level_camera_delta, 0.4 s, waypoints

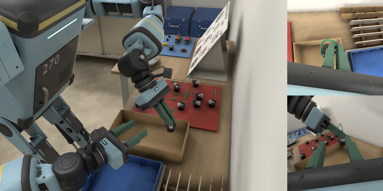R -37 486 498, 74 1 67, 67 -1 -74, 43. L 62 516 565, 52 77 -38, -59 0 -80, 6. Base. Camera 667, -2 60 80, 100 4 0

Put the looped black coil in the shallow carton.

R501500499500500500500 L508577487499501499494
